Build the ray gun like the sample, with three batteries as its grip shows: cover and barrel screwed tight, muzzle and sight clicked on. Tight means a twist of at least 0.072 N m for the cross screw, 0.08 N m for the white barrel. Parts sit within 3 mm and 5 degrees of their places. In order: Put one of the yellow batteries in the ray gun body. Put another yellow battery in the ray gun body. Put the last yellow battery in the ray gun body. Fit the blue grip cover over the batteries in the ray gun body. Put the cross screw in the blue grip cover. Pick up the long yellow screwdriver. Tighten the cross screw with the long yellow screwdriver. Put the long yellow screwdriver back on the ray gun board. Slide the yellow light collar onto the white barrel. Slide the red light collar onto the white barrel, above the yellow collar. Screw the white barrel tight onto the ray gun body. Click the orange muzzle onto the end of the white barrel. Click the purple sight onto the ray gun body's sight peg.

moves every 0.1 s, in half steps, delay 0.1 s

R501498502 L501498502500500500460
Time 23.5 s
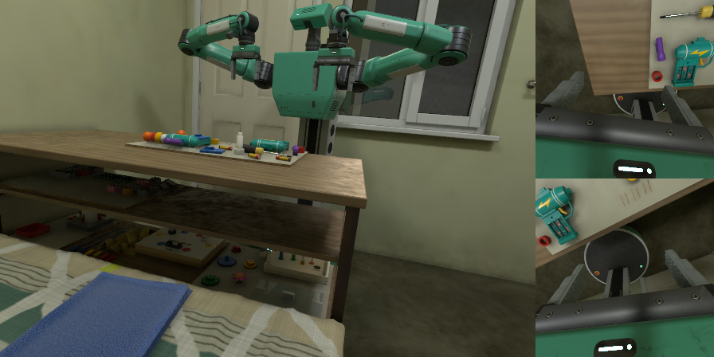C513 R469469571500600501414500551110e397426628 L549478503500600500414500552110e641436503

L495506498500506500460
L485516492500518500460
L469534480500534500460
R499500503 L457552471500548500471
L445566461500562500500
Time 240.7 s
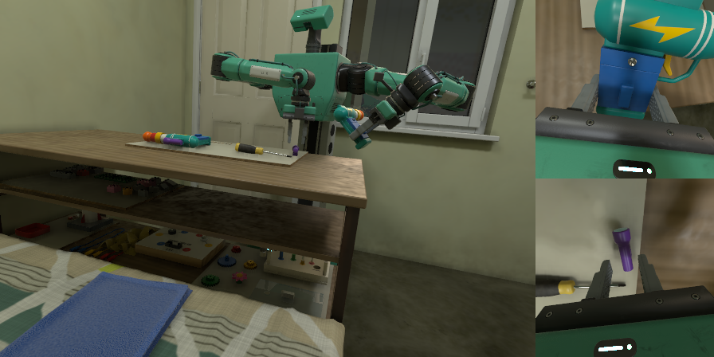C513 R524526511499600500600501492037e449459563 L563512466440571537552500585064e659472514

hold
hold
R501506511
R501518515
R501530511
R501534506
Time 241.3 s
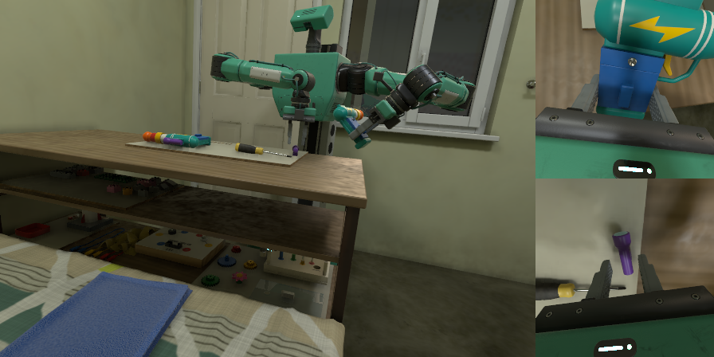C513 R524528513500600500600501492037e448461564 L563512466440571537552500585064e659472514

R499532503497500499500
R499526503497500499462
R499514503
hold
hold
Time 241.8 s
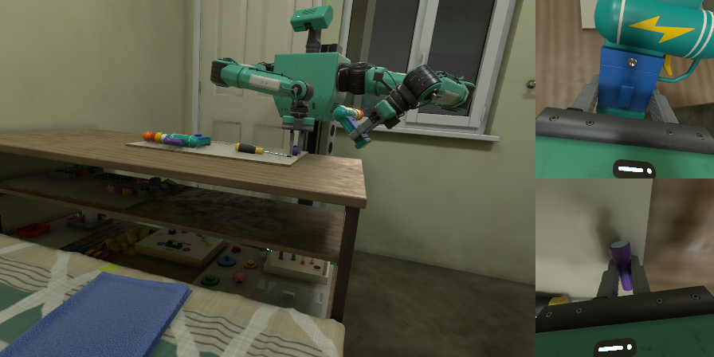C513 R524535513500600500600500492017e448464564 L563512466440571537552500585064e659472514

R499498503 L497498504
R496484502499502498500 L487496509
R494468501499504494500e485484506 L474496519
R485444501496508484500 L453494532
R475424500491514475500 L434496542
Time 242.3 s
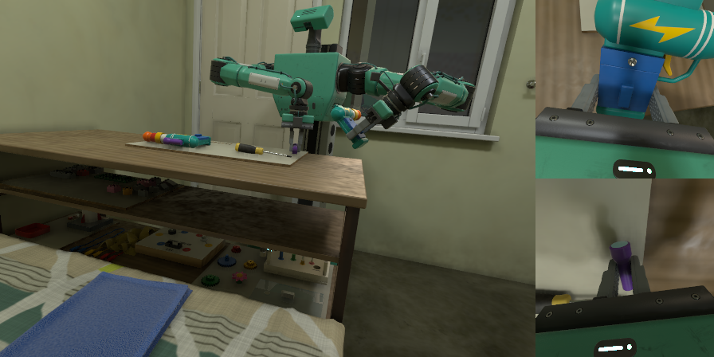C513 R524531513503600499599497490017e444461566 L559513468440571537552500585064e658473513

R461408498487520464500 L416494551e468512478
R455400497486524457500 L408496558e462512475
R452392496486526453500 L403494560
R452392496486526453500 L407496559
R452390496486526453500e425514572 L417496553
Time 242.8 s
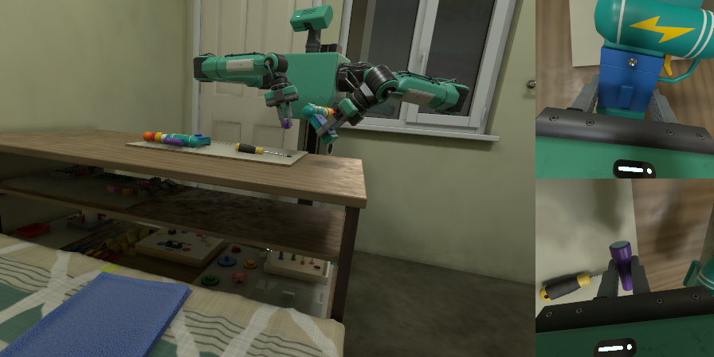C513 R513506511535592483588461473017e421461582 L536512482440572536552500585064e648477508

R454396495485526454500e436512568 L430496544
R468416490487524459500 L452496532
R482440487489520467500 L467496522
R501478486494510480500 L483496511
R514506488 L496496505
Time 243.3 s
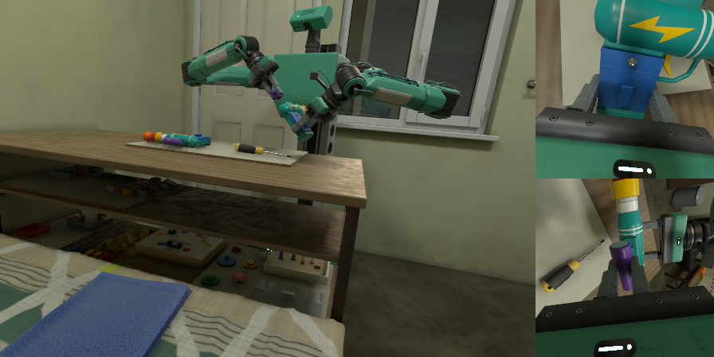C513 R504484509559572464562430463017e410465594 L522512491440571537552500585064e641480504

R513512495499500498500
R505504502
hold
hold
hold
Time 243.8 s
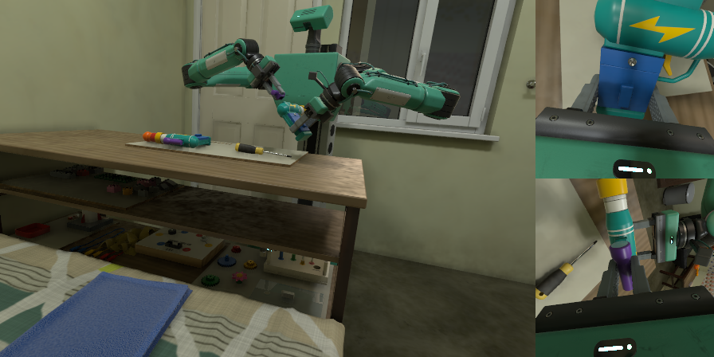C513 R506486507560571463561429464017e411467593 L522512491440571537552500585064e641480504

R501498502
R502500504
R504504503
R506506503
R508506502
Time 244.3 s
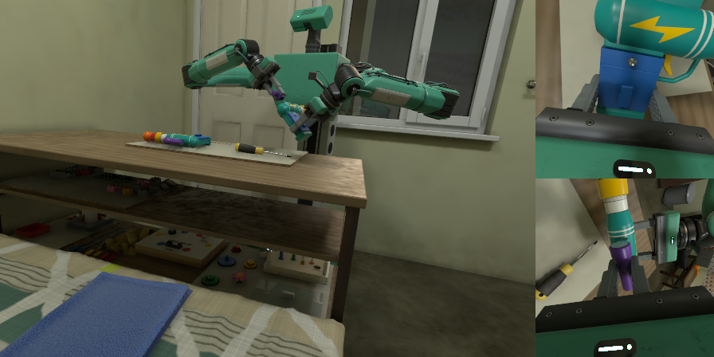C513 R507487507560571463561429464017e411467593 L522512491440571537552500585064e641480504

R506506503502502499500
R506506503
R507506501
R506506499
R506506499
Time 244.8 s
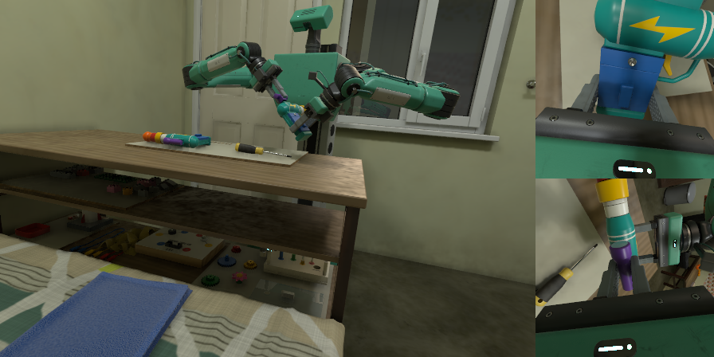C513 R509489507560571464560430462017e412468592 L522512491440571537552500585064e641480504

R506506499
R506506499
R506504499
R499498503
R498496505
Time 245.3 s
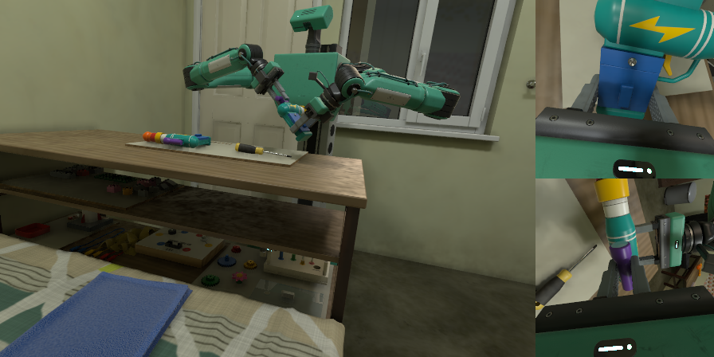C513 R510491506560571464560430462017e413469591 L522513491440571537552500585064e641480504

hold
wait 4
R503502501
R506504499
R508508498
R510510497
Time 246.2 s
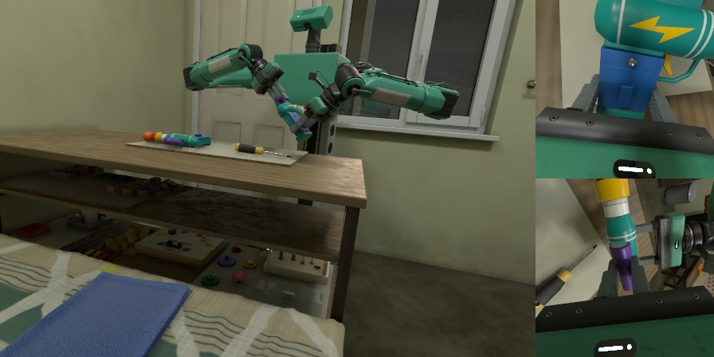C513 R510491506560571463560430462017e414469591 L522513490440571537552500585064e641480504

R511512499
R512512498
R514514497
R516516496
R516518496
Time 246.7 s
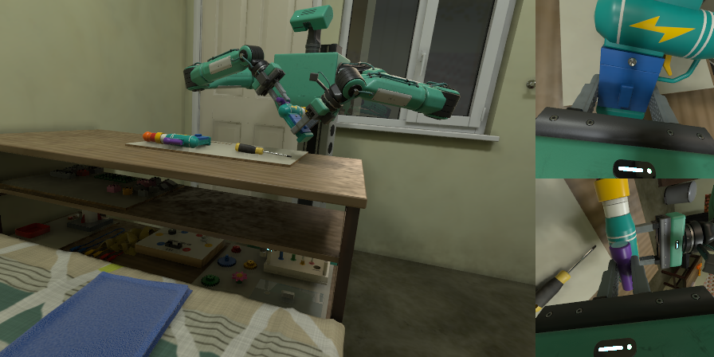C513 R511492505560571463560430462017e414470590 L523513490441572536552500585064e642480505

R518520495
R520522494
R521524493
R498496505 L499494503500500500500
L497494504501500502500
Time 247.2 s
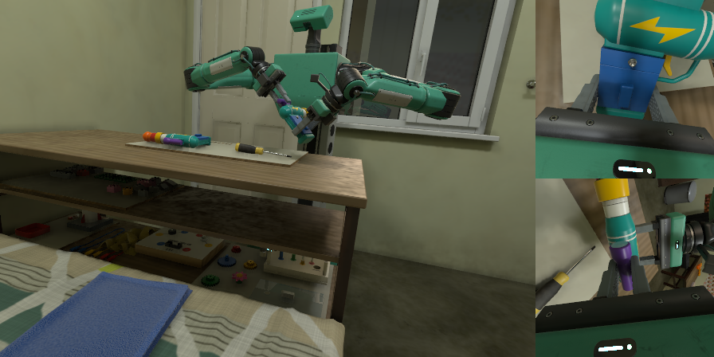C513 R512493504560571463560429462017e414470590 L524514489441572536552500585064e642480505

L499496503
hold
hold
hold
R501498506499498498518
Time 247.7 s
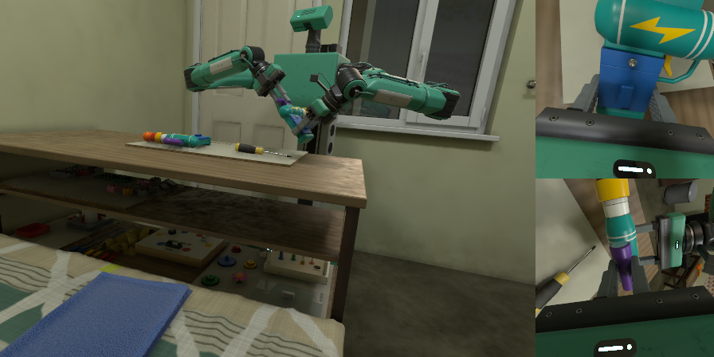C513 R512493505560571463560430462017e415470590 L523514489441572536552500585064e642480505

hold
R500498504
hold
R494492506
R483480511
R465468523
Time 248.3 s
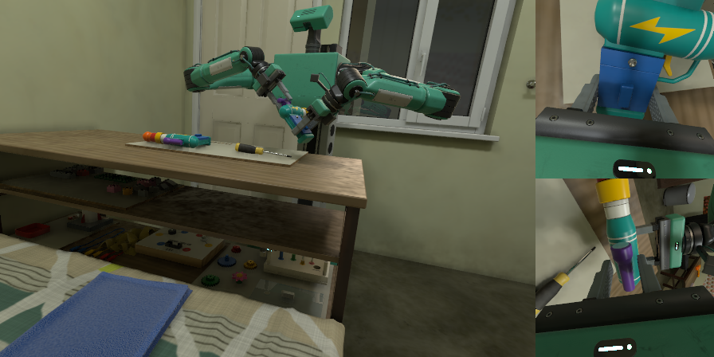C513 R511492505561570464560429463035e413470591 L523514489441572536552500585064e642480505

R441464538
R417470553
R400484562e442498587
R391494567e442504601
R385498570e448504607
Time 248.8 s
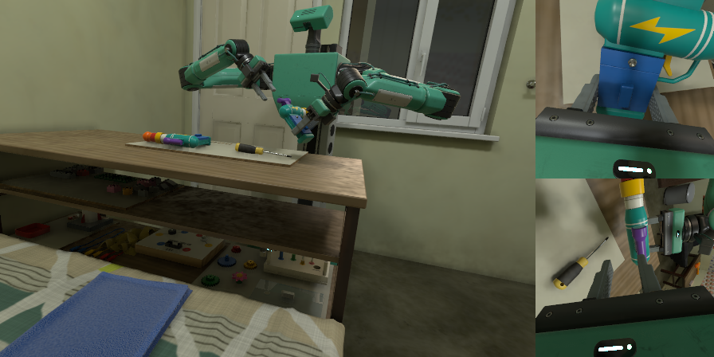C513 R492485517561570463560429463035e400469611 L523514489441572536552500585064e642480505

R385500570 L499492507503496496500
R387500569 L497486515504488491500
R387500569 L492486527509476484500
R386500572e478496607 L487494543515460472500
R392498569e484492601 L481504558519448463500
